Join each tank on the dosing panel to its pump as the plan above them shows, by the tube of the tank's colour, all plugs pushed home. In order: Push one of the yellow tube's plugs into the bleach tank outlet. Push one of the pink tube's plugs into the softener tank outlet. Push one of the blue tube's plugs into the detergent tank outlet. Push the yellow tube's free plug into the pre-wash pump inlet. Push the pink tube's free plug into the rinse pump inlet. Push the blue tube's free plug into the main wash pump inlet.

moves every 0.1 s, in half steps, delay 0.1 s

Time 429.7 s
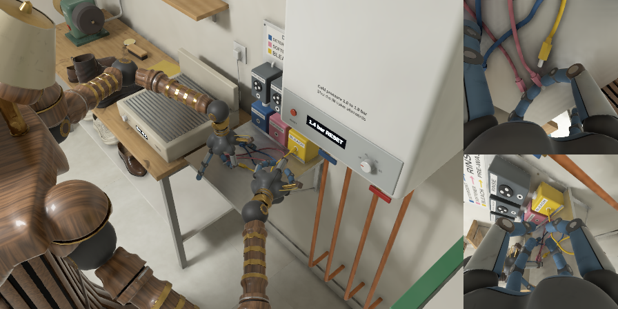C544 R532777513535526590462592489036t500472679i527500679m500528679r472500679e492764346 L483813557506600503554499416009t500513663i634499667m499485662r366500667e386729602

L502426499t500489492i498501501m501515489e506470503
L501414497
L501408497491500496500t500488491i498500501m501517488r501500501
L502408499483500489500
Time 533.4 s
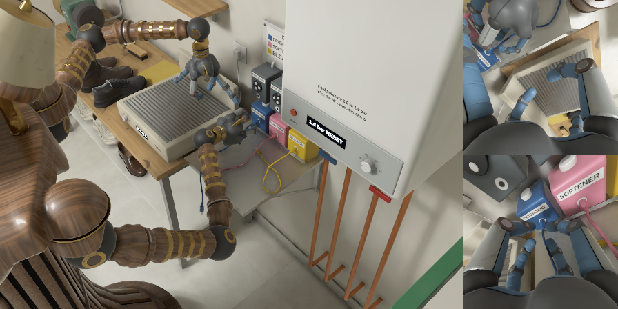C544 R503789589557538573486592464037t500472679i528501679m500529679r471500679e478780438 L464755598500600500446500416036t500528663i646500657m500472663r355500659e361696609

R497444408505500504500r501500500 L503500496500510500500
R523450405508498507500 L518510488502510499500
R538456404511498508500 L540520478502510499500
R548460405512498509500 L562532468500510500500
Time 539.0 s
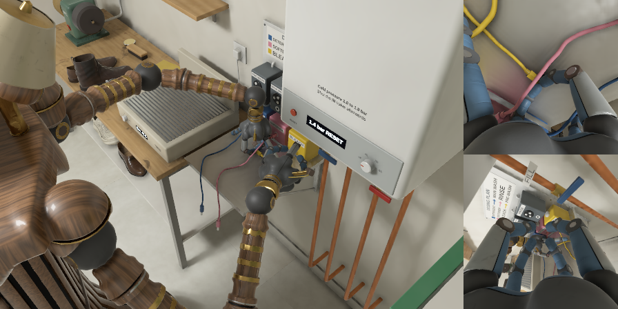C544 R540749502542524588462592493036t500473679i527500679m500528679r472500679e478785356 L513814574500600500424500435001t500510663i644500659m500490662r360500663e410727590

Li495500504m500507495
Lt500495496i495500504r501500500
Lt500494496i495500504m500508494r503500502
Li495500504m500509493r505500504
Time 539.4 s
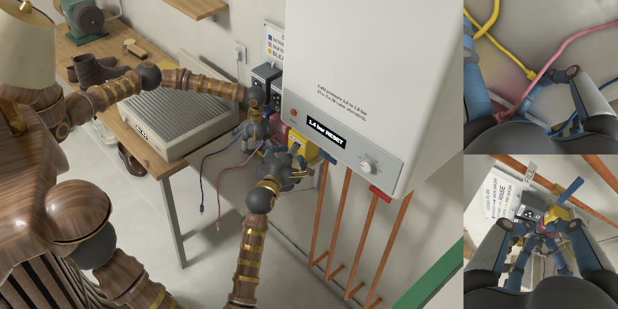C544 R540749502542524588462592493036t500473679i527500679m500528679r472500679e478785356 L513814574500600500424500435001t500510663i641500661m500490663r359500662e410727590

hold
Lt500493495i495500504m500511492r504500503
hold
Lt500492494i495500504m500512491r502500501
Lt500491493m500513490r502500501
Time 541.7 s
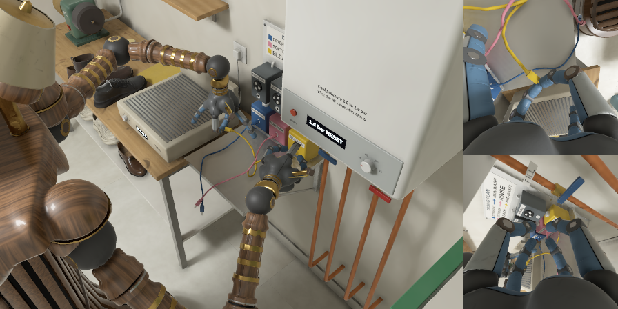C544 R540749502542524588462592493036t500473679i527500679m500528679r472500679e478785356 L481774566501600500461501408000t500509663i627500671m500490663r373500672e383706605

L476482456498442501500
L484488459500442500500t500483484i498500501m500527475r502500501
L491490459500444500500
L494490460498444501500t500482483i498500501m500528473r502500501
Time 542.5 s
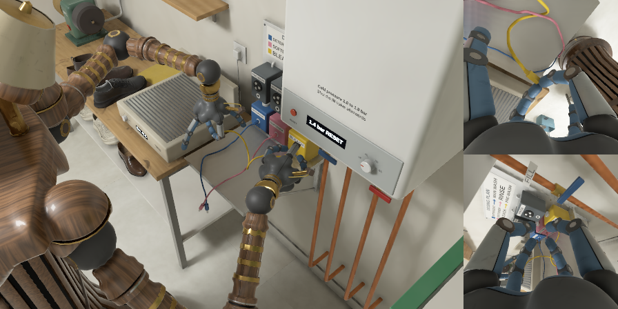C544 R540749502542524588462592493036t500473679i527500679m500528679r472500679e479786356 L473767547500600501551501414000t500509663i623500674m500490663r377500674e386701604

L506490469500442500500e528492489
Re498502501 L509496470498442501500t500480480i498500501m500531468r502500501e528500489
L515492473499444498500e526496490
R497498499 L514492476500444500500t500479479i498500501m500532466r502500501e526494490
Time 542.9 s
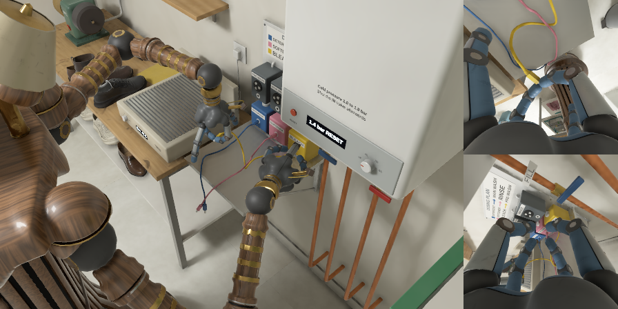C544 R540749502542524588462592493036t500473679i527500679m500528679r472500679e478787357 L475766540500600500583500444000t500509663i621500674m500490663r379500674e391700602

L513496479500442500500
L516494484500442500500i497500501m500533465r502500501
L522496490500444500500t500478478m500533464r502500501
L528498496502444499500
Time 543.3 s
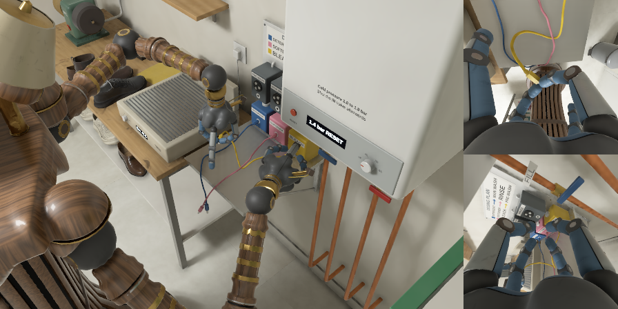C544 R540749502542524588462592493036t500473679i527500679m500528679r472500679e478786357 L479764536500600500599500485000t500509663i619500675m500490663r381500675e396698600

L529498502502442499500t500477477i499500501m500534463r503500501
L529498507499442498500
L528498510499442498500
L527498512500444500500
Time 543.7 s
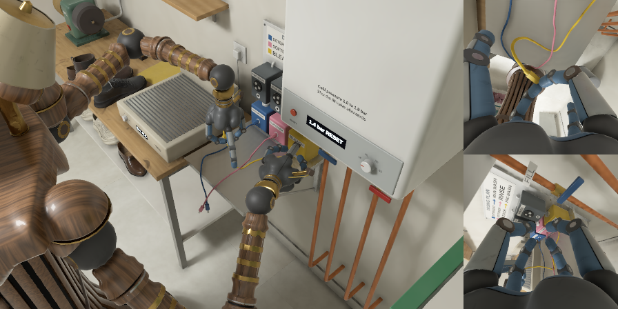C544 R540749502542524588462592493036t500473679i527500679m500528679r472500679e478786357 L486764536500600500596500529000t500509663i617500676m500490663r384500676e401696597

L527498515502444499500e519500489
L524498519502444499500e516502491
L521498522500442500500e512500493
L518498524500442500500e507498496
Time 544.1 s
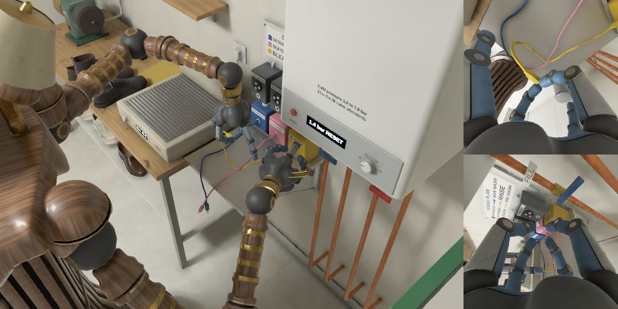C544 R540749502542524588462592493036t500473679i527500679m500528679r472500679e478786357 L492764539500600500575500567000t500509663i617500677m500490663r384500677e404695596

L514498526502444499500e505500497
L513498527500444500500
L509498529489448504500
L506500531476452506500
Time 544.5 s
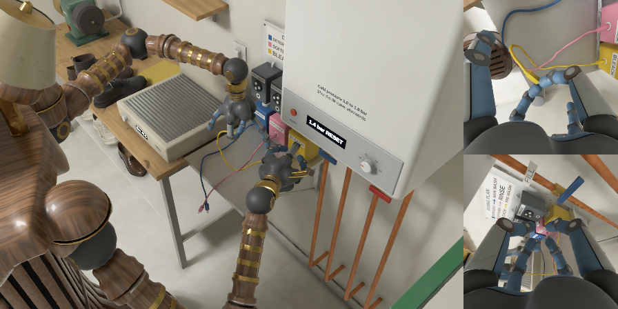C544 R540749502542524588462592493036t500473679i527500679m500528679r472500679e478786357 L496764545500600500539501592000t500509663i617500677m500490663r384500677e404695595

L503500530464458506500
R495500503 L499500528456462504500
R481504515505498504500 L496500525453464501500t500478479i498500501m500533465r501500501
R463510532509498509500 L495500523453466498500
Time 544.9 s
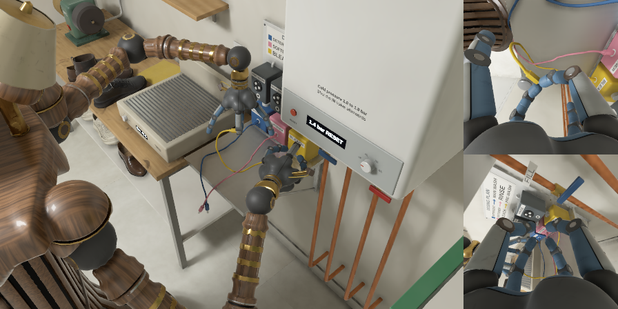C544 R540749502542524588462592493036t500473679i527500679m500528679r472500679e478786357 L497764551499597474506526596000t500509663i617500677m500490663r384500677e398703599

R446518548517498514500 L493500524454466496500t500480481m500530469
R434522562521496518500 L493500524455466493500t500478478m500533464
R427526567521496518500 L489502522456466490500t500480481m500530469
R427526567520496519500 L488502520456464486500t500482483i499500500m500528473r501500500
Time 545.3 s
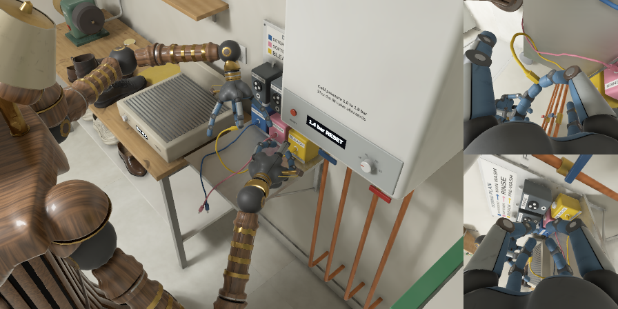C544 R529753512538518591453588502036t500473679i527500679m500528679r472500679e470795366 L497764555512582444483557580000t500509663i615500678m500490663r385500677e385719604

R427526566521496521500e431552565 L486504519456464483500t500480481m500530469
R427526566522496520500 L485502518457466480500t500478478m500533464r499500500e415616483
R427526566522496520500 L485504515458466478500t500477477i501500499m500534462
R428526565522496520500 L484504513461464476500
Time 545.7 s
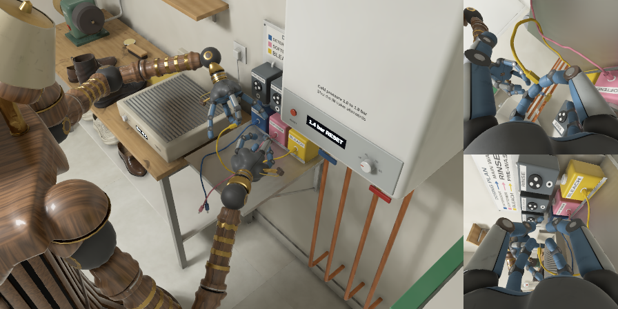C544 R513758528533508594440579514036t500473679i527500679m500528679r472500679e455807380 L495764560538557428474582551000t500509663i614500678m500490663r386500678e365741603

R430526564522496520500 L483502511462464473500
R434524559520496519500 L482502510466466471500
R449518544517498514500 L486504508473474476500
R464514529513498511500 L489502504480482481500
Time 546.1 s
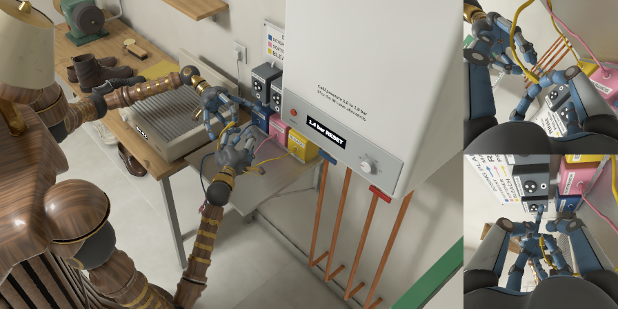C544 R498764543529498596429566523036t500473679i527500679m500528679r472500679e441813390 L493764563566526430483597519000t500509663i615500677m500490663r384500678e346767592

R482506512 L495500498490490490500
hold
hold
hold
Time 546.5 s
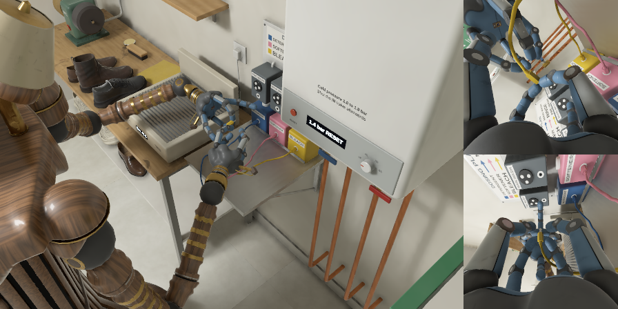C544 R493766547529494596425561526036t500473679i527500679m500528679r472500679e436815393 L492764564574514434490599509000t500509663i615500677m500490663r384500678e341777584

hold
hold
hold
R500498496
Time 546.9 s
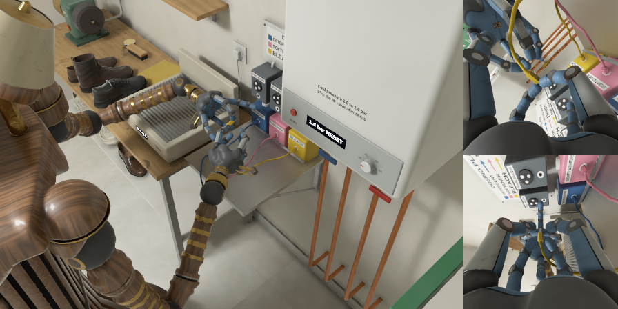C544 R493766547529494596425561526036t500473679i527500679m500528679r472500679e436815393 L492764564574514434490599509000t500509663i615500677m500490663r384500678e341777584

hold
hold
hold
L499498498500498500500
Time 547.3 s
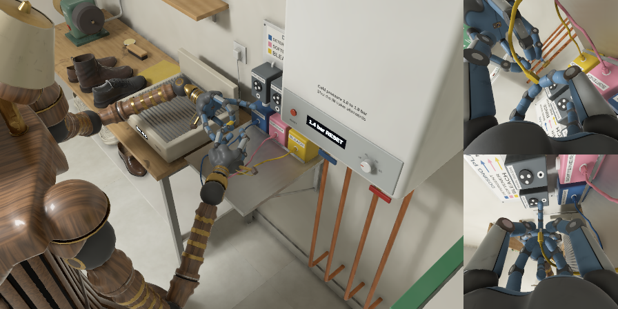C544 R493766547529494596425561526036t500473679i527500679m500528679r472500679e436815393 L492764564574514434490599509000t500509663i615500677m500490663r384500678e341777584

hold
hold
hold
hold
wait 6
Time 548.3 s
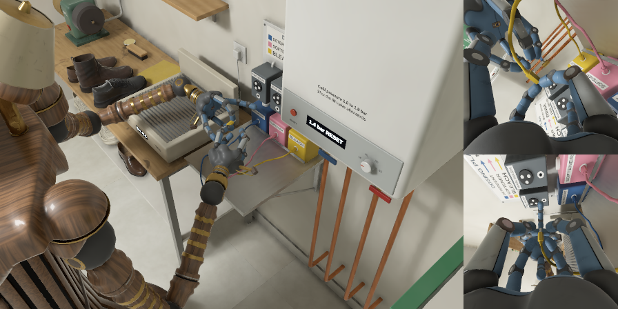C544 R493766547529494596425561526036t500473679i527500679m500528679r472500679e436815393 L492764564574514435490599509000t500509663i615500677m500490663r384500678e341777584

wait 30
Lt500477476m499534463
hold
hold
hold
hold
hold
hold
hold
hold
hold
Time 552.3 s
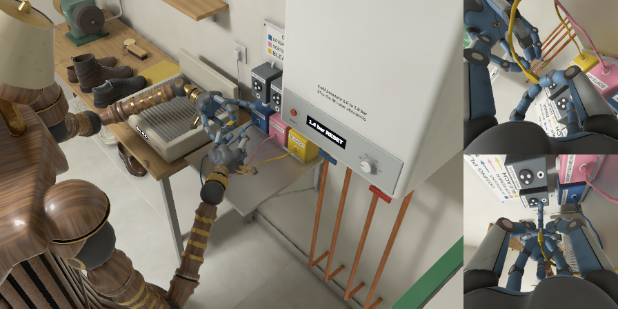C544 R493766547529494596425561526036t500473679i527500679m500528679r472500679e436815393 L492764564574514435490599509000t500509663i615500677m500490663r384500678e341777584

hold
hold
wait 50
R493496513502502499500
R487494530
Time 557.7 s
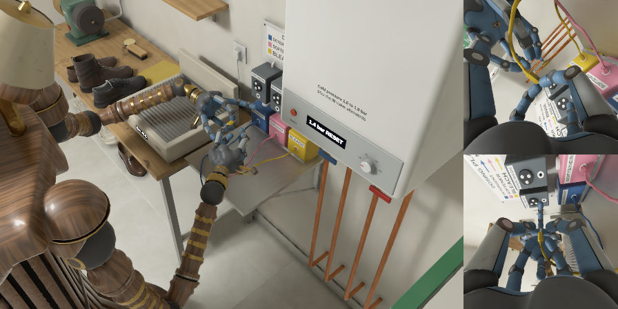C544 R493766547529494596425561526036t500473679i527500679m500528679r472500679e436815393 L492764564574514435490599509000t500509663i615500677m500490663r384500678e341777584

R480494538502502499500
R476494536
R474492528
R475492521
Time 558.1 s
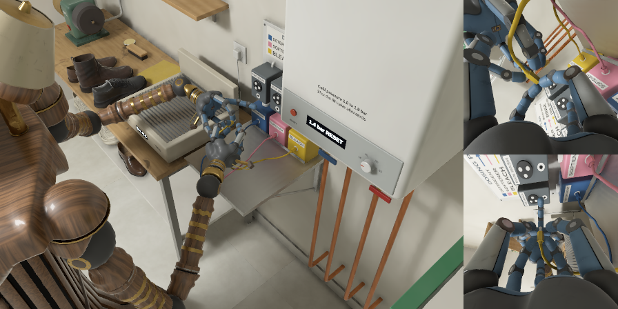C544 R490765555530493595426561527036t500473679i527500679m500528679r472500679e438814399 L492764564574514435490599509000t500509663i615500677m500490663r384500678e341777584

R485496510
R494498501
Rm499501500
Rt500503500i497500500m499498500r503500500
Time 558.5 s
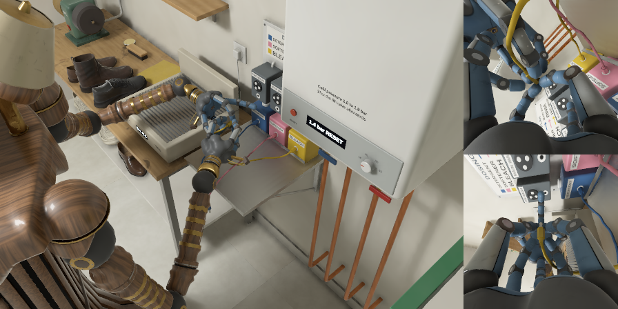C544 R487764558530493595426561527034t500473679i527500679m501527679r472500679e438814401 L492764564574514434490599509000t500509663i615500677m500490663r384500678e341777584

Rt500505500i495500500m499496500r505500500 L500498496
Rt500505500i495500500m499496500r505500500
Rt500505500i495500500m500496501r505500500
Rt500505500i495500500m500496501r505500500
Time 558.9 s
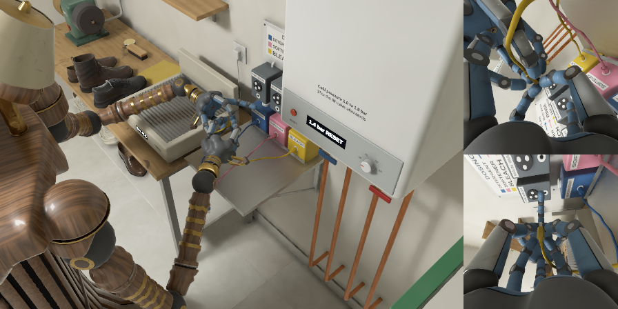C544 R487764558530493595426561527026t500477679i524500679m500523678r476500679e438814401 L492764564574514434490599509000t500509663i615500677m500490663r384500678e341777584

Rt500505500i495500500m500495500r506500500
Rt500505500i494500500m499494500r506500500
Ri494500500m499494500r506500500
Rt500500499i494500499m499494499r506500499
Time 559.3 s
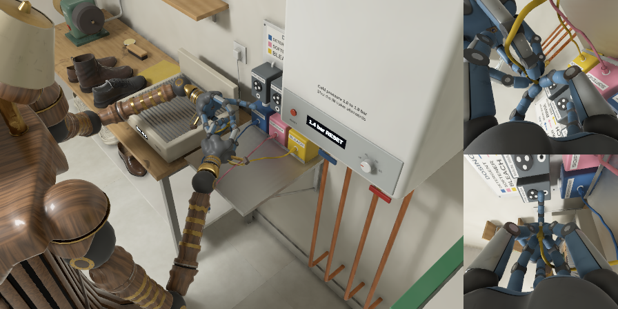C544 R487764558530493595426561528016t500482679i518500679m501518679r482500679e438814401 L492764564574514434490599509000t500509663i615500677m500490663r384500678e341777584

Rt500503499i497500499m500497499r503500499
Rt500517491i478500486m500478486r522500486
Rt500530481i461500470m500461470r539500470
Rt500537472i450500455m499451455r549500455
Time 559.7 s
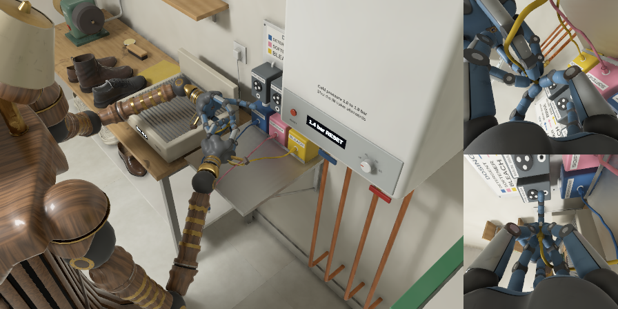C544 R487764558530493595426561528011t500484679i516500680m501515679r484500680e438814401 L492764564574514434490599509000t500509663i615500677m500490663r384500678e341777584

Ri451499456r548500456
Rm499452456r547500457
hold
hold
hold
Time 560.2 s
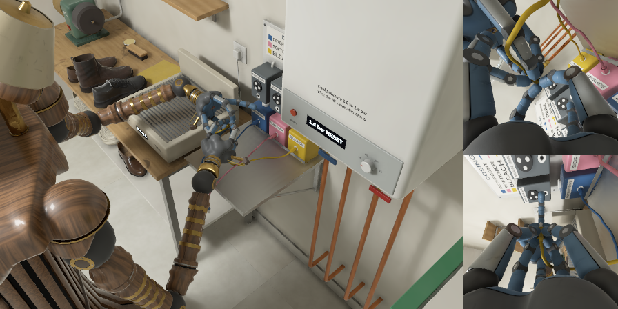C544 R487764558530493595426561528008t500486678i515502679m501514679r486500678e437814401 L492764564575514435490599509000t500509663i615500677m500490663r384500678e341778584

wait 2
Lt500487489m500520483
Lt500500501m500501500
Lt500501500m500499500
Lt500502500m500498500
Lt500502499m500498499
R496498497 Lt500503500i502500499m500497500r498500499
Lt500509500i513500493m500491500r486500493
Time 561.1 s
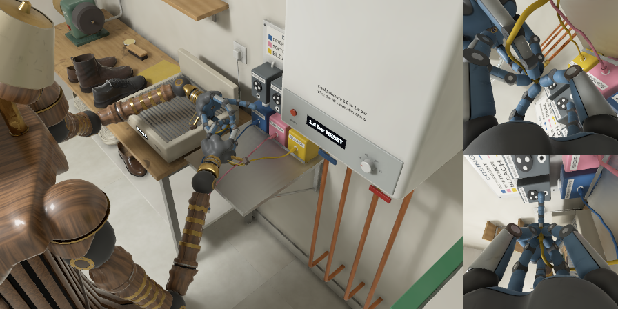C544 R487764558530493595426561528008t500486678i515502679m502514679r486500678e437814401 L492764564575514435490599509003t500511663i615500677m500488663r384500678e341777584

Lt500515500i521500489m500488500r480500488
Lt500511500i518500490r479500487
Lt500505500i517500489r484500488
Li511500491r489500491
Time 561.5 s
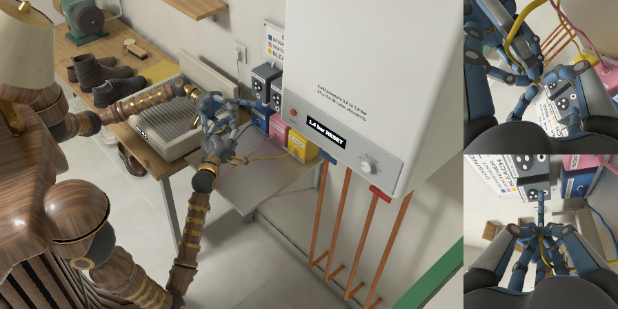C544 R487764558530493595426561528008t500486678i515502679m502514678r486500678e437814401 L492764564574514435490599509027t500524663i633500667m500478662r366500667e341777584

Lt500499500i508500493r493500494
Li503500497
Li503500497
Li503500497
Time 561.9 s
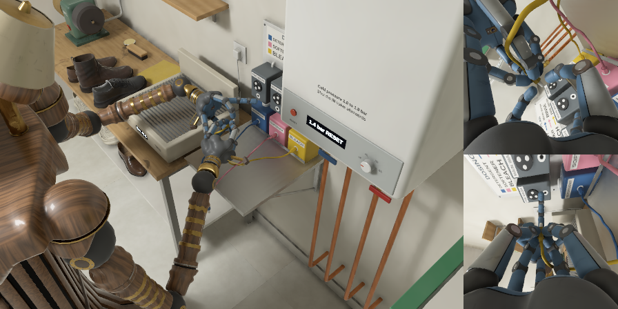C544 R487764558530493595426561528008t500486678i515502679m502514678r486500678e437814401 L492764564574514435490599509029t500524663i641500662m500476663r354500658e341777584

hold
L489496506i503500497
L474494519i503500497
L460490531
L451490536i505500496e475498496
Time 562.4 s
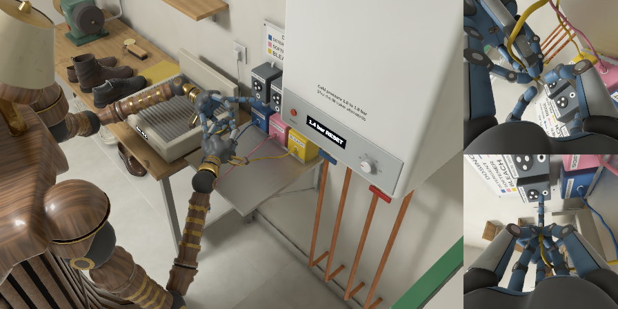C544 R487764558530493595426561528008t500486678i515502679m502514678r486500678e438814401 L489764566575514435490599509029t500524663i638500665m500476663r354500658e339777584

R498498496497502495500 L447490536e474500494
R500498496490502490500 L443492534e470498496
R502498508480504481500 L441492530505502504500i505500496e466486505
R508496527471506473500 L439492527511504512500i505500496
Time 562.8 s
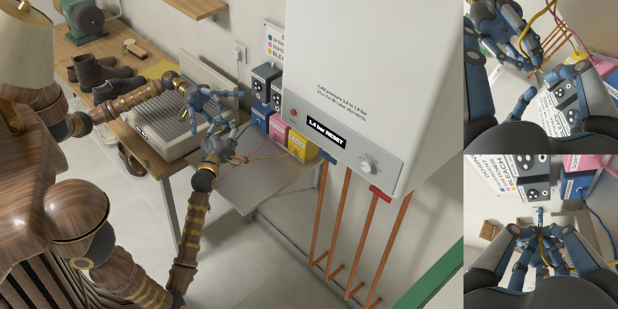C544 R487764558530495595429565526008t500486678i515502679m502514678r486500678e438813401 L478762575575514435490599509029t500524663i641500662m500476663r354500658e332777583

R511496544465506469500 L439494522518506520500
R513498552465506469500 L440494519525508529500
R514498554465508469500 L438492516533510535500
R512496555465508469500e575440573 L437490514534512534500i502500498
